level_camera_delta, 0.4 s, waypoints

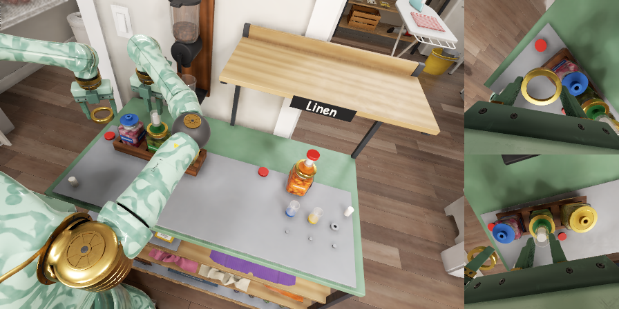R -203 567 668, 0 100 1, 96 0 -27, 29. L -389 612 676, 1 100 1, 95 -1 30, 73. Base. Camera 802, 8 75 65, 99 -11 0

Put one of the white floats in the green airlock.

R502491498500502500500 L500500499499501500490 B500501500
